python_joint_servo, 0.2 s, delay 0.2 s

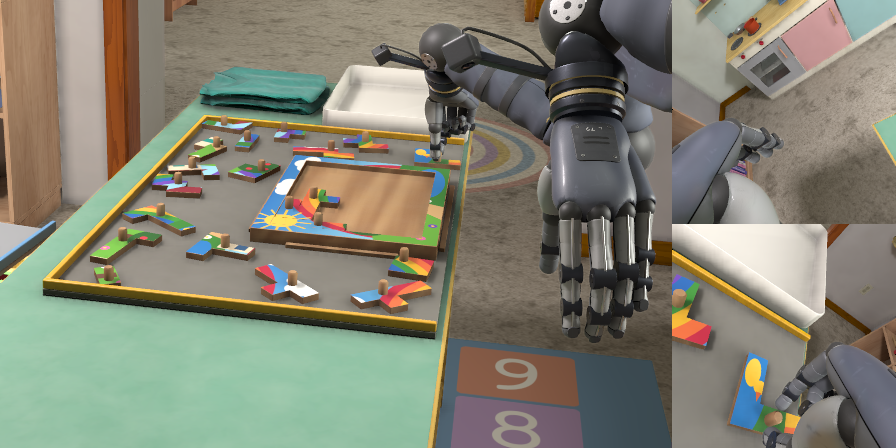R joints -14 -3 47 124 -27 -100 66, 178 -524 39, 0 0 -100, -49 -87 0, 8, tips 15 30 124, 15 63 126, 7 44 74, -10 41 66, -22 39 59. L joints 82 86 -90 135 55 -109 127, 359 430 231, 0 0 -100, -17 -99 0, 96, tips 15 12 123, 21 -106 124, 4 -106 125, -13 -107 122, -28 -104 102. Torso joints 721. Base. Camera 707 1186 595, -19 -91 -37, -98 19 5
right.servo_j([-0.248, -0.051, 0.820, 2.164, -0.474, -1.737, 1.151])
right.gripper.move(0.008)
right.move_thumb(0.015, 0.030, 0.124)
right.move_index(0.015, 0.063, 0.126)
right.move_middle(0.007, 0.044, 0.074)
right.move_ring(-0.010, 0.041, 0.066)
right.move_little(-0.022, 0.039, 0.059)
left.servo_j([1.436, 1.499, -1.569, 2.364, 0.965, -1.895, 2.209])
left.gripper.move(0.096)
left.move_thumb(0.015, 0.012, 0.123)
left.move_index(0.021, -0.106, 0.124)
left.move_middle(0.004, -0.106, 0.125)
left.move_ring(-0.013, -0.107, 0.122)
left.move_little(-0.028, -0.104, 0.102)
torso.move(0.721)
base.move(0.000, 0.000, 0.000)

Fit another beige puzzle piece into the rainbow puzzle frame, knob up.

right.servo_j([-0.261, -0.045, 0.813, 2.152, -0.461, -1.727, 1.171])
right.gripper.move(0.000)
right.move_thumb(0.015, 0.036, 0.124)
right.move_index(0.017, 0.053, 0.126)
right.move_ring(-0.010, 0.041, 0.065)
right.move_little(-0.021, 0.039, 0.059)
left.servo_j([1.434, 1.499, -1.571, 2.364, 0.964, -1.894, 2.211])
